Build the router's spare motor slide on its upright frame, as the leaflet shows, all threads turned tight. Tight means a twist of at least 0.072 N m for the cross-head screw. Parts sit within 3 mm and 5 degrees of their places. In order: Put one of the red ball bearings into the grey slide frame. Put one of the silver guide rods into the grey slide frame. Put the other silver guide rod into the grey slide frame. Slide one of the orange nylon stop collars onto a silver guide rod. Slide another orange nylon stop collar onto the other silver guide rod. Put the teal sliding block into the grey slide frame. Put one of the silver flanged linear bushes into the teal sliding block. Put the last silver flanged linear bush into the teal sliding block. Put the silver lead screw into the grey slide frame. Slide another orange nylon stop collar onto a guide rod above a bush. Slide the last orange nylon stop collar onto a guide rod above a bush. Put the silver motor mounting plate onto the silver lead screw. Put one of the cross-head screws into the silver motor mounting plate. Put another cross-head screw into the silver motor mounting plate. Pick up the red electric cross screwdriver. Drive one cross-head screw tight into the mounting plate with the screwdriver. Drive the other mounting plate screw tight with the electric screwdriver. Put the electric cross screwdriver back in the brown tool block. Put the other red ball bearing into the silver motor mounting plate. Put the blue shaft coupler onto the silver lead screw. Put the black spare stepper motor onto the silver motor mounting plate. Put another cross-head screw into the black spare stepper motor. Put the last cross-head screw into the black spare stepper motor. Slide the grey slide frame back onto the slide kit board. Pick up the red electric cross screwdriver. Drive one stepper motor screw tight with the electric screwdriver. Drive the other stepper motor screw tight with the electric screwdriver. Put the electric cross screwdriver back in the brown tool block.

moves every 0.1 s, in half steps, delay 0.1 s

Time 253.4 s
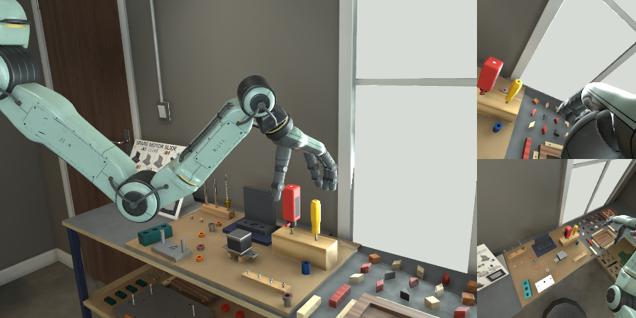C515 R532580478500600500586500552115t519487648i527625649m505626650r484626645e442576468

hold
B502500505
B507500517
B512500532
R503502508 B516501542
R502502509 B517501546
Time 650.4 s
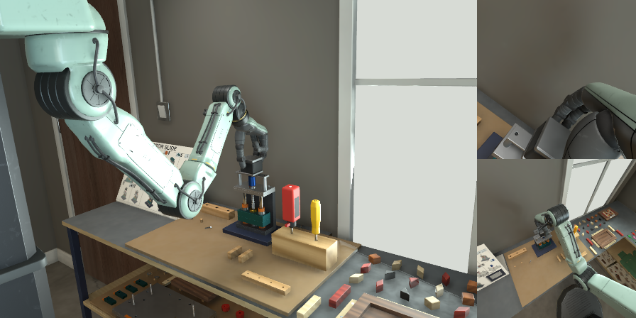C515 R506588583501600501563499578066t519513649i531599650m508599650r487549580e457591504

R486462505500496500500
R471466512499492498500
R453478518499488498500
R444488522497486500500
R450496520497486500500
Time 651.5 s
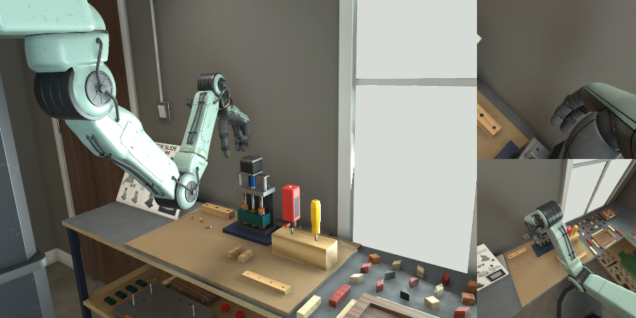C515 R492580589503600499552499585066t519513649i531599650m508599650r487549580e453588510

Rt500494501i497508501m499487495
Rt500485501i494514501m498465476
Rt500481500i493521499m499459454
Rt500481498i493517497m501472450
Ri495510497m501490472
Rm501497491
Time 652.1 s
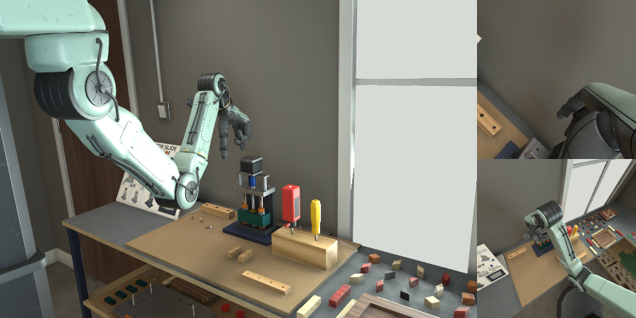C515 R492580589503600499552499585078t519490648i522622650m507553597r487549580e453588510

Rm501500495
hold
Rt500503501i499496501m500501497
Rt500506501i499493500
Rt500509501i500491500
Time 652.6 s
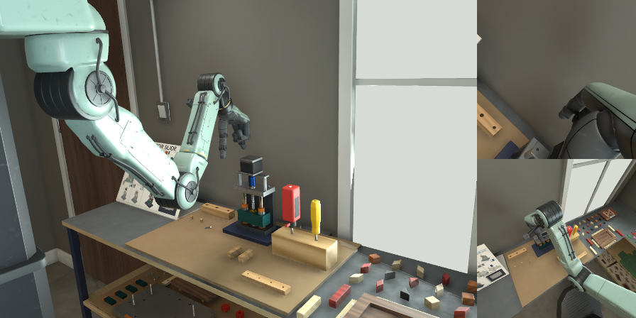C515 R492580589503600499552499585079t519488648i520620650m508552590r487549580e453588510

Rt500510500i500492499
Rt500510500i500492500
Rt500510500i500491500
Rt500510500i500490494
Rt500510496i501490488
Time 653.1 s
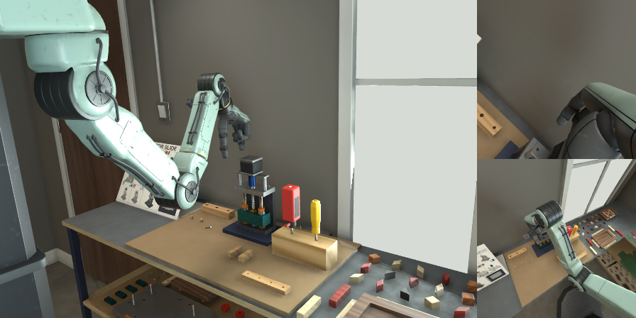C515 R492580589503600499552499585053t520505649i520603650m508552590r487549580e453588510

Rt501511489i502491484
Rt501510484i502492487
Rt502508485i502491493
Rt501508491i501491498
Rt501509496i501490500
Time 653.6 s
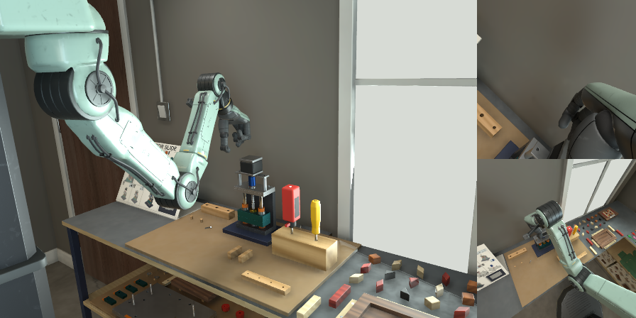C515 R492580589503600499552499585028t522522631i522586631m508552590r487549580e453588510

Rt500509499i500494500
Ri501495499
Rt500505499
Rt500501500i500498500
Rt500501499
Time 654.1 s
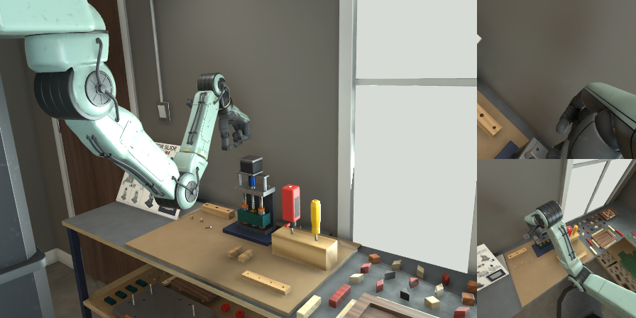C515 R492580589503600499552499585013t522533629i524577630m508552590r487549580e453588510

Rt500503500
Rt500501499i500498499m500500499
Rt501504499i501494498m500500497r500500498
Rt500501500i500499500m499500500r500499500
Rt500502500i500499500m500500501r500499500
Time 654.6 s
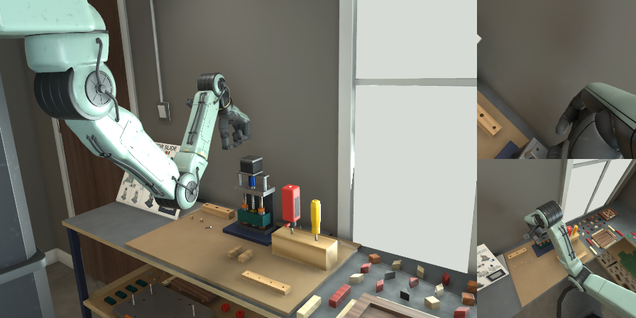C515 R492580589503600499552499585009t522536628i524574630m508552588r487549579e453588510

Rt500500501i500503501r500500501
hold
hold
R468522511499486498500
R438548524498474497500
R440572523498472497500
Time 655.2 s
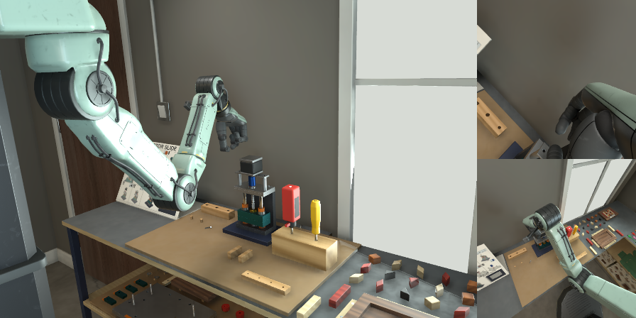C515 R487584590503600499546500589008t522537629i524576631m508552589r487548580e452589510

R455586517499474496500
R465592514499474496500
R468592511500476497500
R468594511500476497500
R468594511499476496500
